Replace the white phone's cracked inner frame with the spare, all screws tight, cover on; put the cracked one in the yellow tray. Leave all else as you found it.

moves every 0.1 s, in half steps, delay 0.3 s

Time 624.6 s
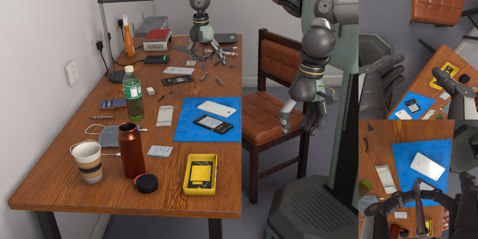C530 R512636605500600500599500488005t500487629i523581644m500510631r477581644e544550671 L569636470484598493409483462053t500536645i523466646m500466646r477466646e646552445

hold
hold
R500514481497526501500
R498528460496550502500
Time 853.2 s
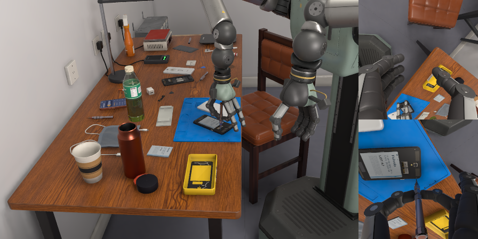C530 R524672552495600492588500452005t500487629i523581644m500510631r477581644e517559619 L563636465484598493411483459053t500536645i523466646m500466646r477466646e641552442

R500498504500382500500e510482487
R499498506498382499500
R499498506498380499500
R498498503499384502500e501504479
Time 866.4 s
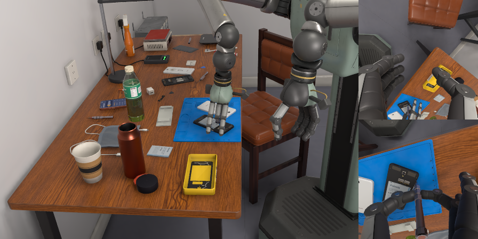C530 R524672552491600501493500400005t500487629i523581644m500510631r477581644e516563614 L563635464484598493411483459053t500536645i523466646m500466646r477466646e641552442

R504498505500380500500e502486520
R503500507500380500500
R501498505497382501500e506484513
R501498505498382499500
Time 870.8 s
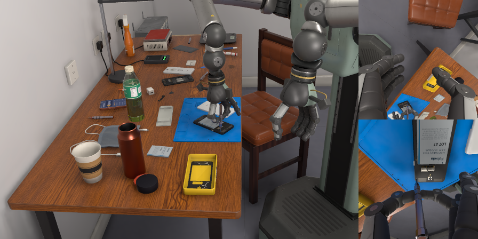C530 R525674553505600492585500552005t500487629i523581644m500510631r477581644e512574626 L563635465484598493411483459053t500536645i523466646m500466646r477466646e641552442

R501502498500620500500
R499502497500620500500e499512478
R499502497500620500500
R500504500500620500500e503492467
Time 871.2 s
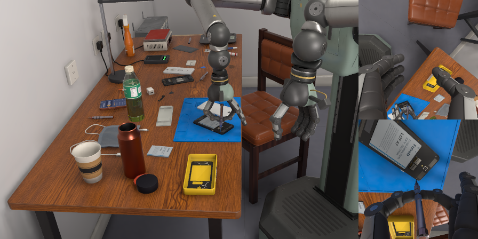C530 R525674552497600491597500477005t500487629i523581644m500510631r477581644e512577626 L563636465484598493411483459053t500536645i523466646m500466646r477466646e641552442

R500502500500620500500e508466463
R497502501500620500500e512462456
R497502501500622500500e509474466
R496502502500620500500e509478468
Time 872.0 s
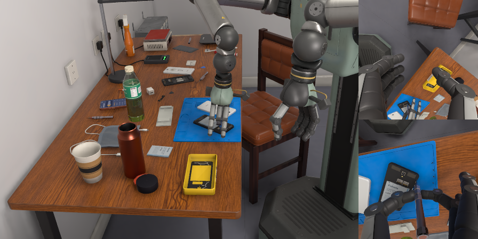C530 R523674552491600504457500410005t500487629i523581644m500510631r477581644e514570612 L563636464484598493411483459053t500536645i523466646m500466646r477466646e641552442

hold
hold
R501494503
R501488503498492499500
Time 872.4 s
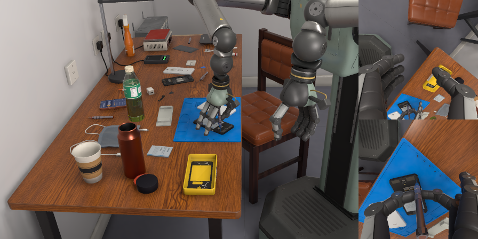C530 R523674552494600508419499441005t500487629i523581644m500510631r477581644e514572612 L563636464484598493411483459053t500536645i523466646m500466646r477466646e641552442

R502488501498450499500e504484500
R503492499500406500500e505474503
R504496500500386500500e505476508
R506498501500382500500
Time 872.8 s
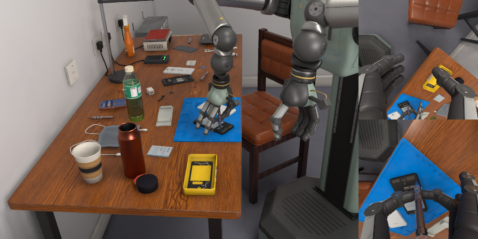C530 R523673552494600507423500436005t500487629i523581644m500510631r477581644e514570613 L563636464484598493411483458053t500536645i523466646m500466646r477466646e641552442

R505500503500384500500
R503498502500382500500e502482520
R505498503498380499500
R504498505498382499500e503484523
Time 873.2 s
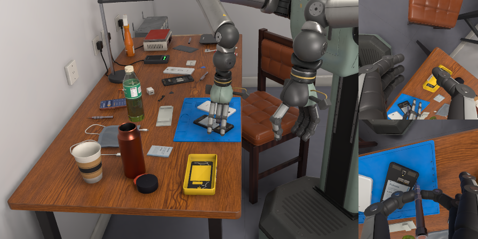C530 R524672552490600499508500400005t500487629i523581644m500510631r477581644e515566615 L563636464484598493411483458053t500536645i523466646m500466646r477466646e641552442

R503500507500382500500
R501498505500380500500
R502498504500382500500e504486509
R501498505498380499500
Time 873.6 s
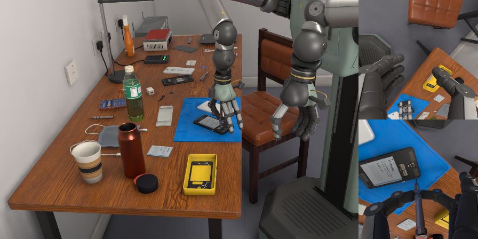C530 R524672552494600493576500435005t500487629i523581644m500510631r477581644e516562620 L563635464484598493411483459053t500536645i523466646m500466646r477466646e641552442

R500498507497380501500e508480498
R499500506499382502500
R500498504500382500500
R500498504500382500500e512480472
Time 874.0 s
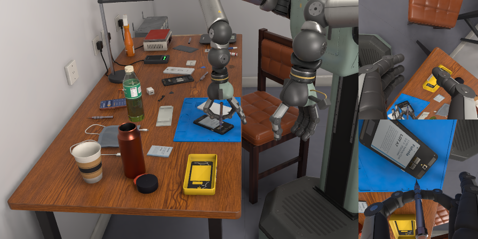C530 R525672553503600490596500529005t500487629i523581644m500510631r477581644e517558621 L563636464484598493411483459053t500536645i523466646m500466646r477466646e641552442

R498498503499384502500
R496498502499386502500e501506479
R496498502500386500500e489530491
R496500502501382498500e486534492
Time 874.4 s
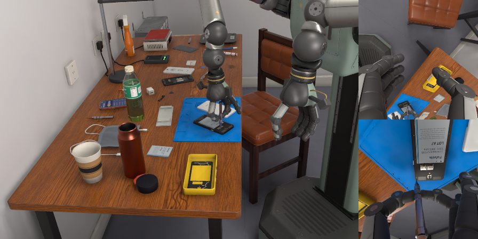C530 R524672553508600495548500588005t500487629i523581644m500510631r477581644e519553616 L563636464484598493411483459053t500536645i523466646m500466646r477466646e641552442

R497500501500380500500
R498500499500382500500e503504472
R500498500500382500500
R500498500498380499500
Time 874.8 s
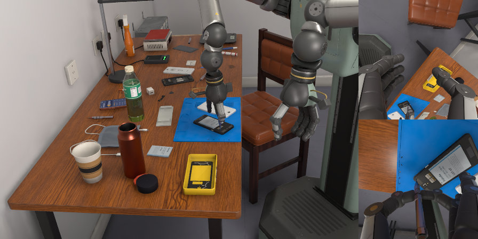C530 R523672554509600503464500593005t500487629i523581644m500510631r477581644e518558613 L563636465484598493411483459053t500536645i523466646m500466646r477466646e641552442

R498498499500380500500
R499498497500388500500
R500498500500426500500
R501498503498472499500
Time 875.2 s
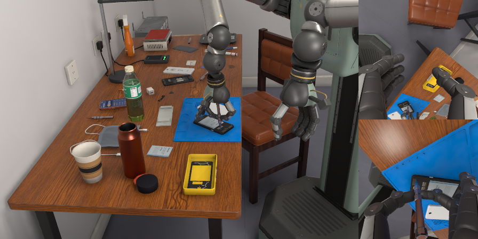C530 R523672553502600509402500519005t500487629i523581644m500510631r477581644e521554606 L563636464484598493411483459053t500536645i523466646m500466646r477466646e641552442

R501498503
R501498503499500502500
hold
R502498501500500500500
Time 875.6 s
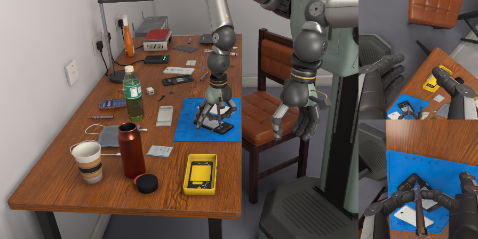C530 R523672553499600509401500486005t500487629i523581644m500510631r477581644e523552604 L563636464484598493411483458053t500536645i523466646m500466646r477466646e641552442

hold
hold
R501508503
R502516501
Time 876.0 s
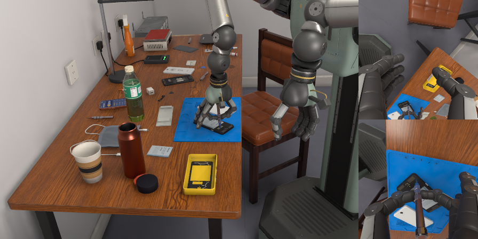C530 R523672553498600509401500486005t500487629i523581644m500510631r477581644e523552604 L563636464484598493411483458053t500536645i523466646m500466646r477466646e641552442

hold
R502502501500506500500
R502502504500544500500
R503502507500590500500
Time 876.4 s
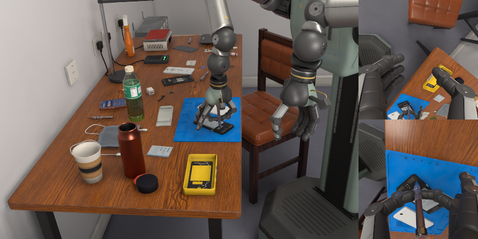C530 R523674552498600509401500486005t500487629i523581644m500510631r477581644e522553603 L563636464484598493411483459053t500536645i523466646m500466646r477466646e641552442

R502502508500614500500
R503502507500620500500
R505502508500620500500
R506502506500620500500e481532540
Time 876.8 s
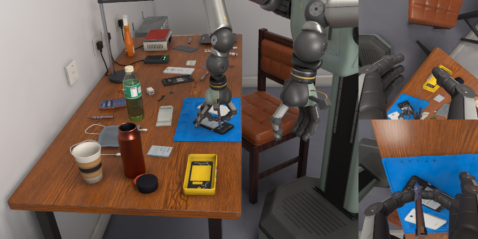C530 R523674553504600509408500540005t500487629i523581644m500510631r477581644e519558608 L563636464484598493411483459053t500536645i523466646m500466646r477466646e641552442

R507502504500620500500e483532541
R507504504500620500500e485534537
R505504503501620498500e486530538
R506502501501620498500
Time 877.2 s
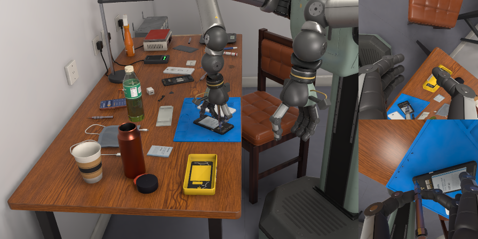C530 R524674553509600503464500593005t500487629i523581644m500510631r477581644e515565617 L563636464484598493411483459053t500536645i523466646m500466646r477466646e641552442

R506502501500620500500
R506504501500620500500
R504502500500620500500e494524518
R505502499500620500500
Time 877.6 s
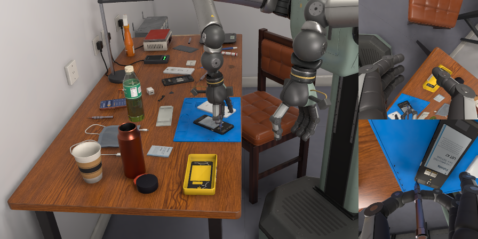C530 R525674553508600494559501581005t500487629i523581644m500510631r477581644e513571624 L563636464484598493411483459053t500536645i523466646m500466646r477466646e641552442

R504504498501620498500
R501504498501622498500e497518489
R500504500500620500500
R500504500500620500500
